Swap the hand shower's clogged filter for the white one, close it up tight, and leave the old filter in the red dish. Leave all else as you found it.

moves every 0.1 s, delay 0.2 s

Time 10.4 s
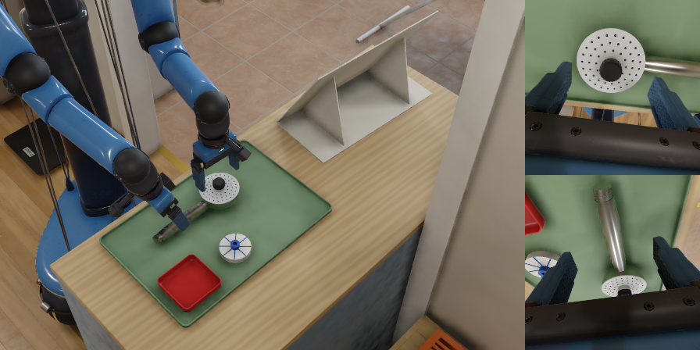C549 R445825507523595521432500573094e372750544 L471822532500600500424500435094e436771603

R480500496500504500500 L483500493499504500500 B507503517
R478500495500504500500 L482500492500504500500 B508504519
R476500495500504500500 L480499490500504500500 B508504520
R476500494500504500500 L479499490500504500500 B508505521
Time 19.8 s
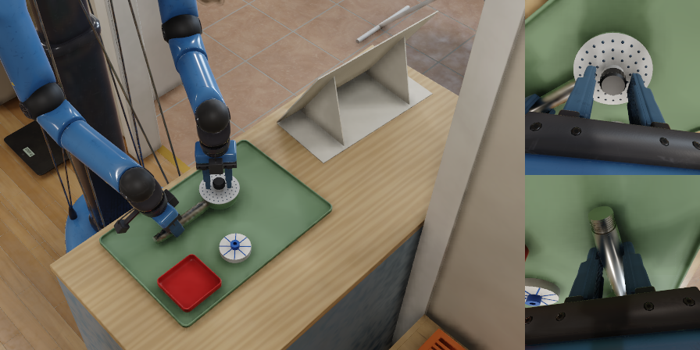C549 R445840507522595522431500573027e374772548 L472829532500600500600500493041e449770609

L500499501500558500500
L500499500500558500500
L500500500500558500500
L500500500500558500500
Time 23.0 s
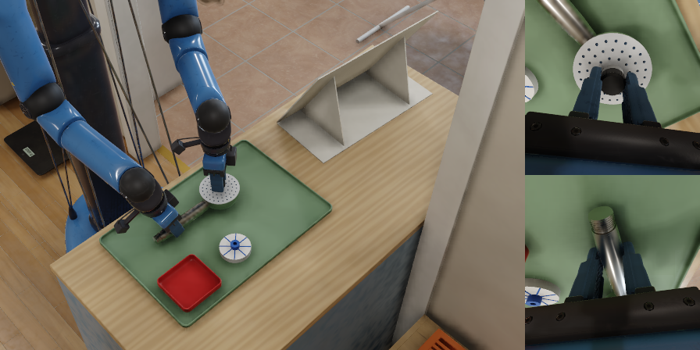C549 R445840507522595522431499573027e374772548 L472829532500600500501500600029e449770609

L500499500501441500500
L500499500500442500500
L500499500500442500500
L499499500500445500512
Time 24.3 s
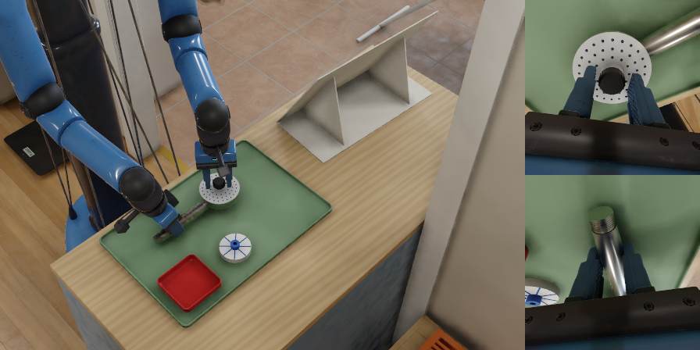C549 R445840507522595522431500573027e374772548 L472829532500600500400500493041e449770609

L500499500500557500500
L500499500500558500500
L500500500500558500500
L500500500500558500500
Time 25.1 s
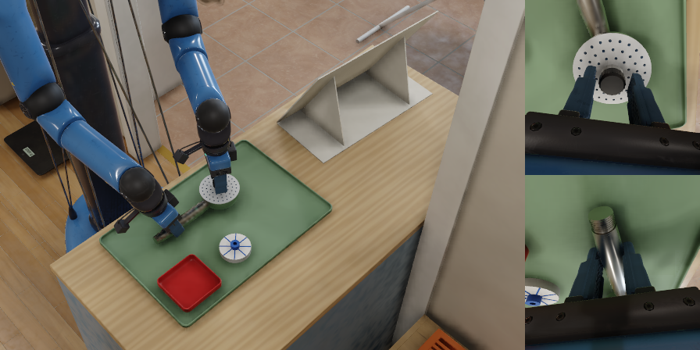C549 R445840507522595522431500573027e374772548 L472829532500600500485500599041e449770609

L500499500500558500500
L500499500500558500500
L500500500500558500500
L500500500500558500500
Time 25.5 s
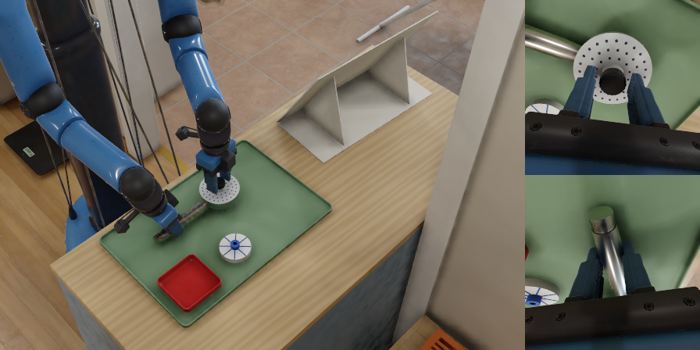C549 R445840507522595522431500573027e374772548 L472829532500600500568500573041e449770609

L500500501500558500500
L500500501500558500500
L500500500500558500500
L500499500500558500500
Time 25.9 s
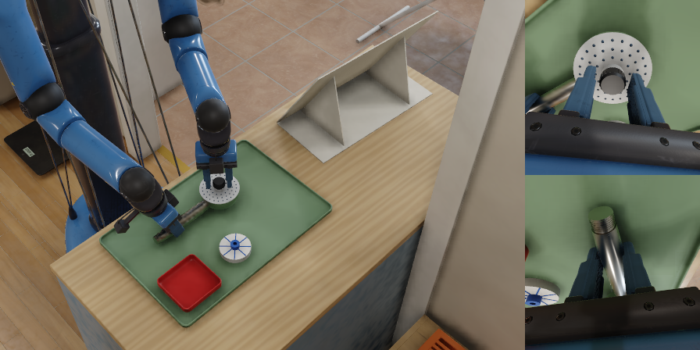C549 R445840507522595522431500573027e374772548 L472829532500600500600500493041e449770609

L500499500500558500500
L500500500500558500500
L500500500500558500500
L500500500500558500500
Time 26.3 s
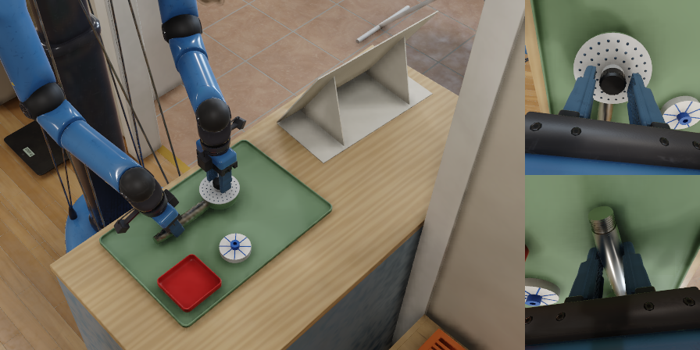C549 R445840507522595522431500573027e374772548 L472829532500600500557500418041e449770609

L500500500500558500500
L500500500500558500500
L500499500500558500500
L500499500500554500460
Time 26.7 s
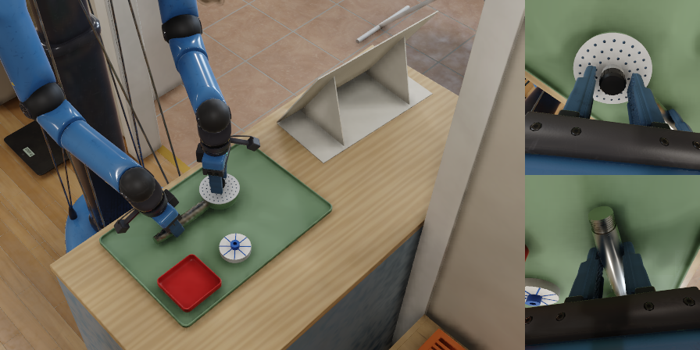C549 R445840507522595522431500573027e374772548 L472829532500600500472500404041e449770609

L500500500500535500500
L500500500500511500500
L500500500500480500500
L500500500500454500500
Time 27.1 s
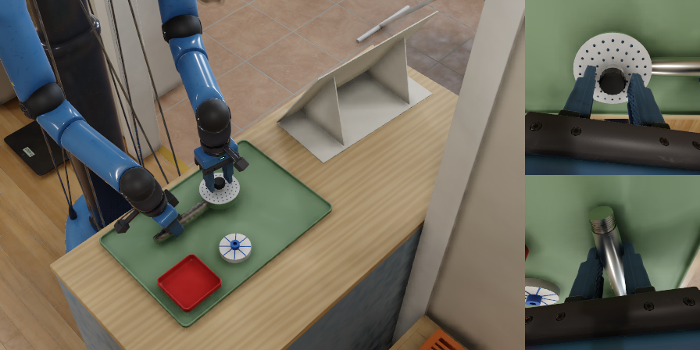C549 R445840507522595522431500573027e374772548 L472829532500600500415500448041e449770609

L500500500500443500500
L500500500500441500500
L500500500500441500500
L500500500500442499500
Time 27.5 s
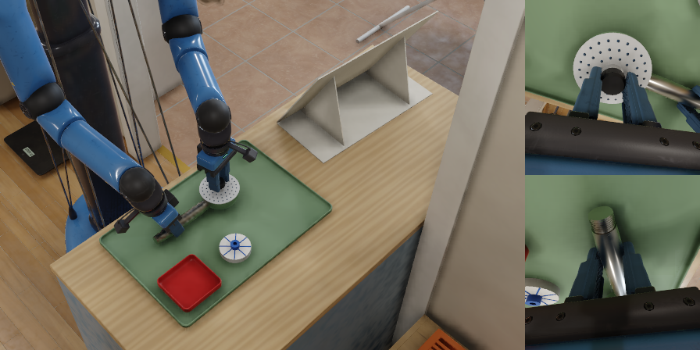C549 R445840507522595522431500573027e374772548 L472829532500600500455500411029e449770609

L500500500500442499500
L500500500500441500500
L500500500500441500500
L500500500500442500500
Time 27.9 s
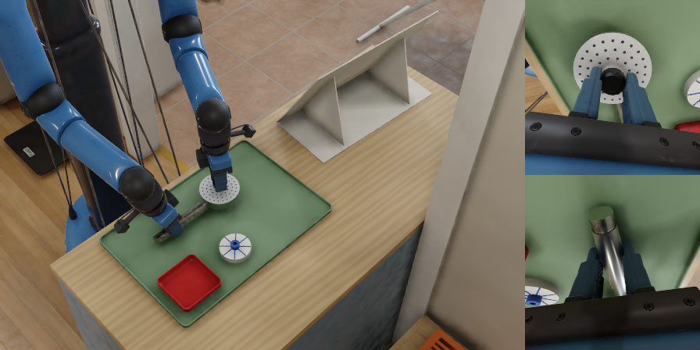C549 R445840507523595522431500573027e374772548 L472829532500600500542500409029e449770609

L500499500500442500500
L500500500500442500500
L500500500500441500500
L500499500501441500500
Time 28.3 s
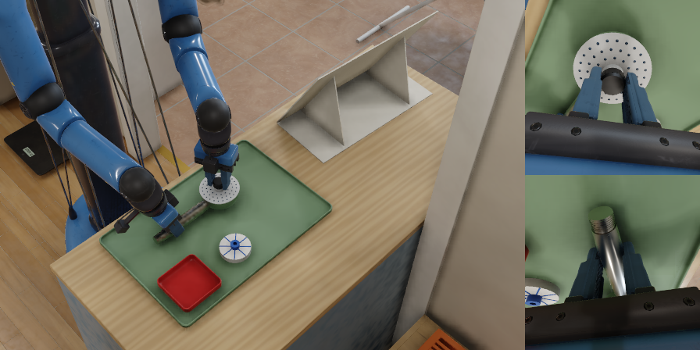C549 R445840507522595522431500573027e374772548 L472829532500600500597500476029e449770609

L500499500501442500500
L500500500500442500500
L500499500500442500500
L500499500500441500500
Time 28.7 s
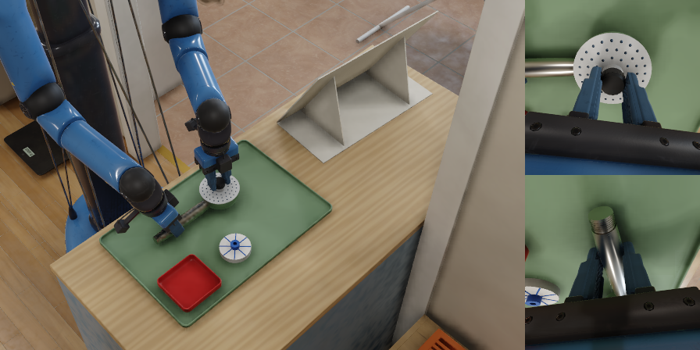C549 R445840507522595522431500573027e374772548 L472829532500600500579500561029e449770609

L500500500500441500500
L500499500501441500500
L500499500501442500500
L500500500500442500500
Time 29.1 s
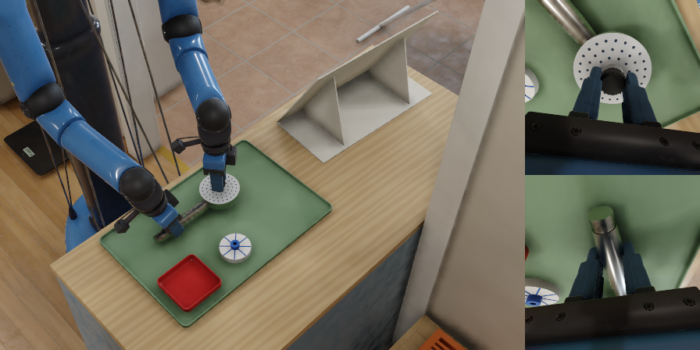C549 R445840507522595522431500573027e374772548 L472829532500600500501500600029e449770609

L500500501500441500500
L500499501501441500500
L500499501501442500500
L500499500501446500512
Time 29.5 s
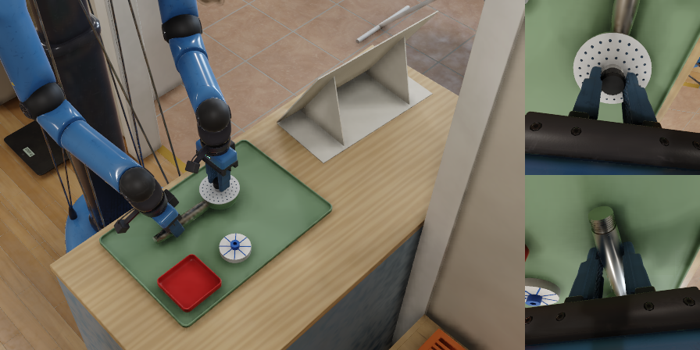C549 R445840507522595522431500573027e374772548 L472829532500600499422500563029e449770609

L500500500500466500500
L500500500500488500500
hold
hold
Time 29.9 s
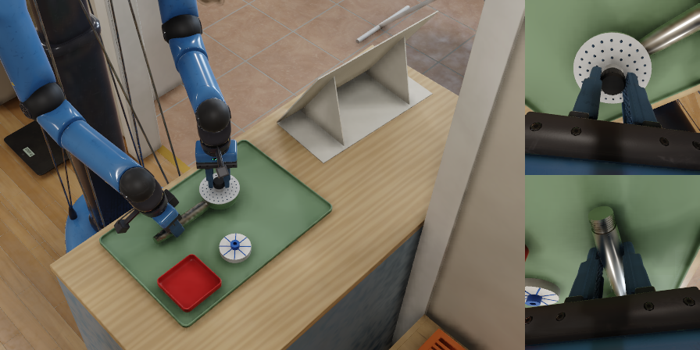C549 R445840507522595522431500573027e374772548 L472829532500600500400500495029e449770609

hold
hold
hold
L499499501500525500500
L499499500500550500500
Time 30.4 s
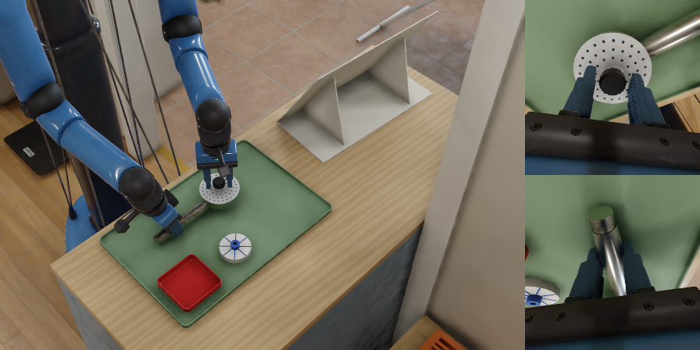C549 R445840507522595522431500573027e374772548 L472829532500600500400500493041e449770609

L500500500500558500500
L500500500500558500500
L500500500500558500500
L500500500500558500500
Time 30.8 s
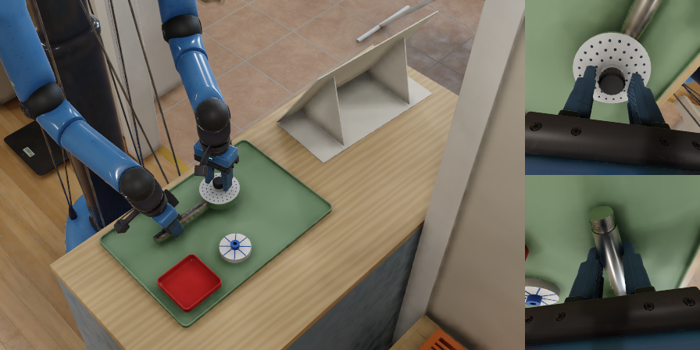C549 R445840507522595522431500573027e374772548 L472829532500600500420500560041e449770609

L500500500500558501500
L500500500500558501500
L500499500500558500500
L500499501500558500500
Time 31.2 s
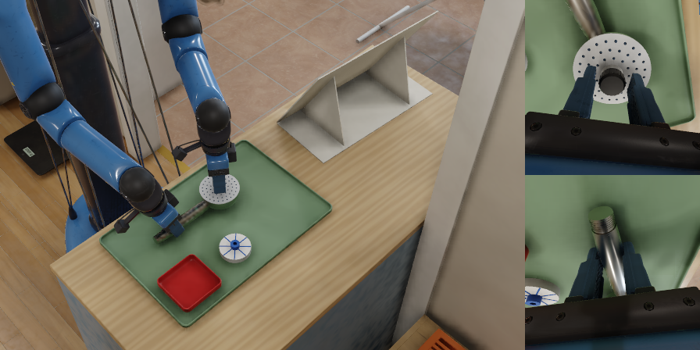C549 R445840507522595522431500573027e374772548 L472829532500600500496500600041e449770609

L500500501500558500500
L500500500500558500500
L500500500500558500500
L500500500500558500500
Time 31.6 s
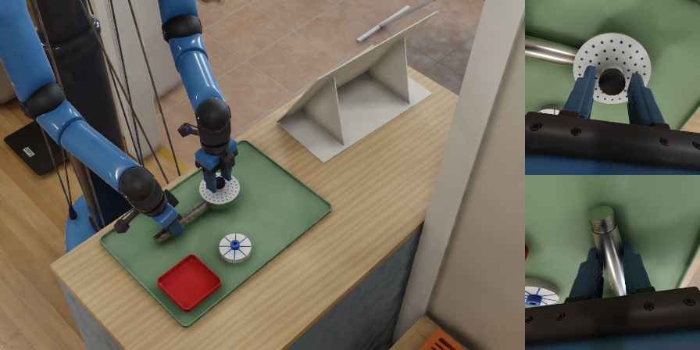C549 R445840507522595522431500573027e374772548 L472829532500600500576500565041e449770609

L500500500500558500500
L500499500500558500500
L500499500500558500500
L500500500500558500500
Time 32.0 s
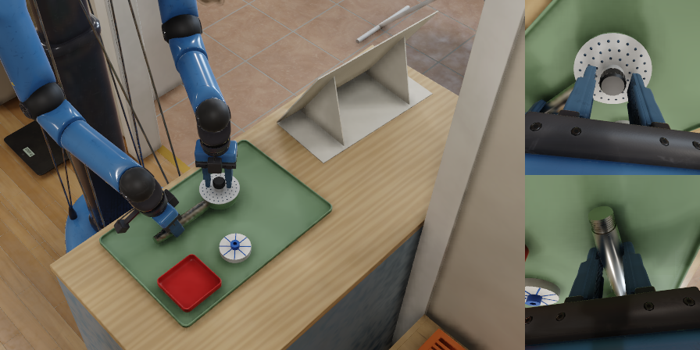C549 R445840507522595522431500573027e374772548 L472829532500600500598500482041e449770609

L500500500500558500500
L500500500500558500500
L500500500500558500500
L500500500500558500500
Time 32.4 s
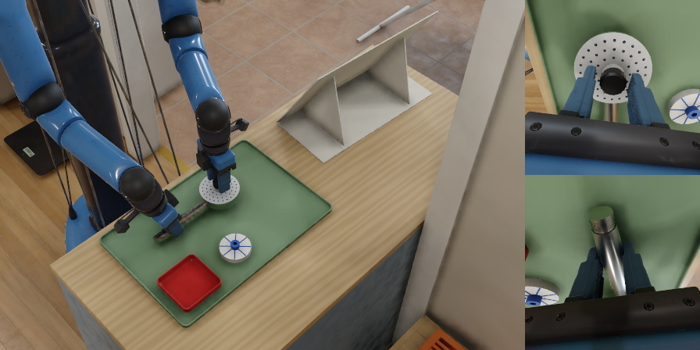C549 R445840507522595522431500573027e374772548 L472829532500600500548500412041e449770609

L500499500500558500500
L500499500500558500500
L500500500500558500500
L500500500500554501460
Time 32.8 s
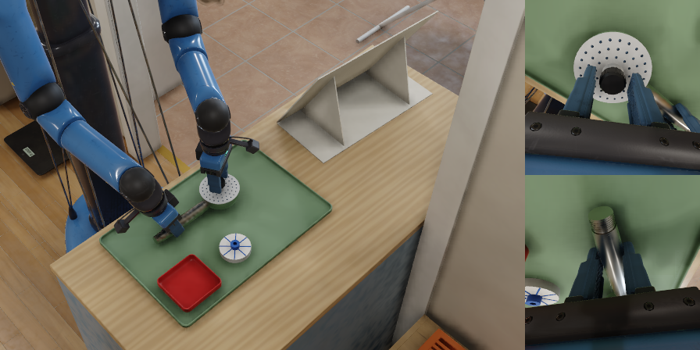C549 R445840507522595522431500573027e374772548 L472829532500600500461500408041e449770609

L500500500500535501500
L500500500500511500500
L500500500500479500500
L500500501500454500500
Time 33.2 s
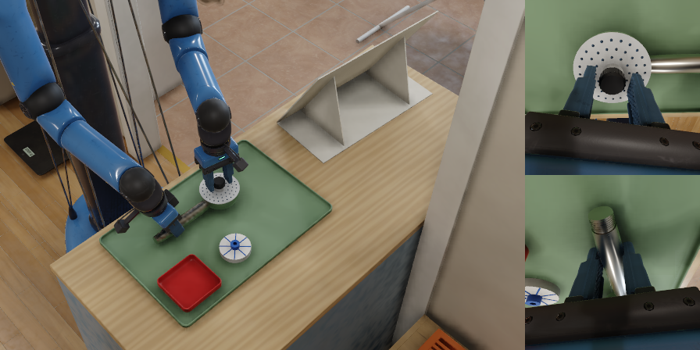C549 R445840507522595522431500573027e374772548 L472829532500600500414500449041e449770609

L499500500500444500500
L499500500500442500500
L499500500500441500500
L500500500500441500500
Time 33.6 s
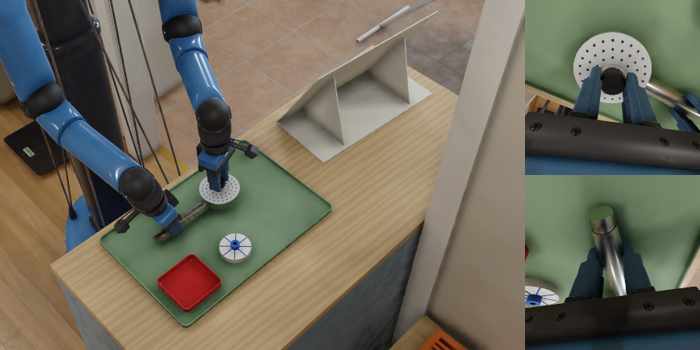C549 R445840507522595522431500573027e374772548 L472829532500600500465500406029e449770609

L500500500500442500500
L500500500501442500500
L499500500501442500500
L499500500501441500500
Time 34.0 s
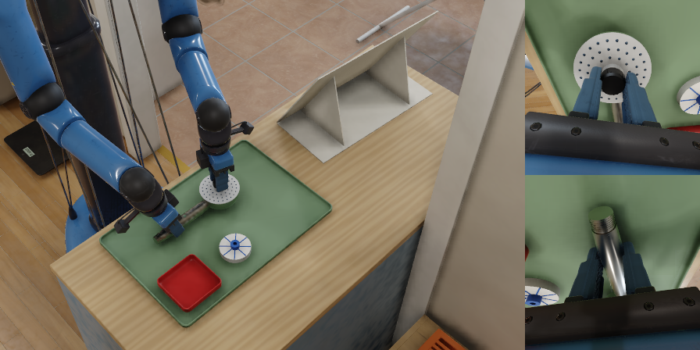C549 R445840507522595522431500573027e374772548 L472829532500600500552500414028e449770609

L499500500501441500500
L499500500500442500500
L500499500500442500500
L500500500500442500500
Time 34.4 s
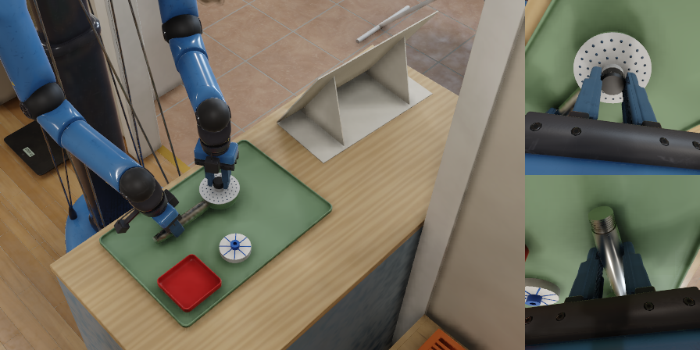C549 R445840507522595522431500573027e374772548 L472829532500600500599500488028e449770609

L500500500500441500500
L500499500500441500500
L500499500500442500500
L500500500500442500500
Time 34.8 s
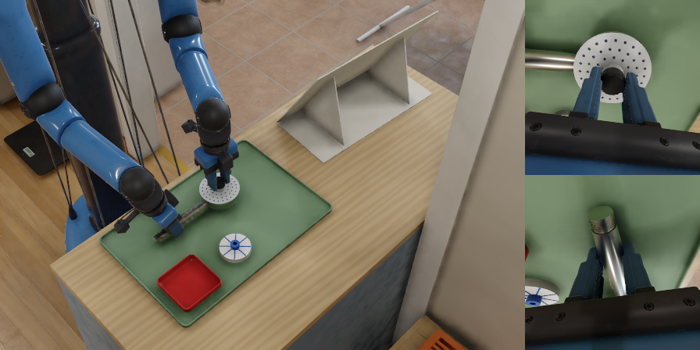C549 R445840507522595522431500573027e374772548 L472829532500600500571500570028e449770609

L500499500500441500500
L500499500500441500500
L500499500500441500500
L500499500500442500500
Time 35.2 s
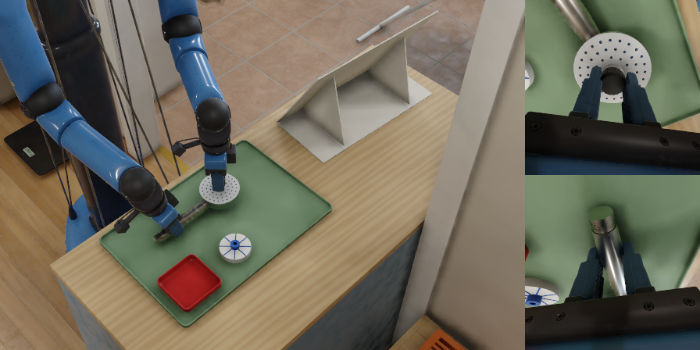C549 R445840507522595522431500573027e374772548 L472829532500600500490500599028e449770609

L500499500500442500500
L500499500500442500500
L500499500500441500500
L500499500500445500512
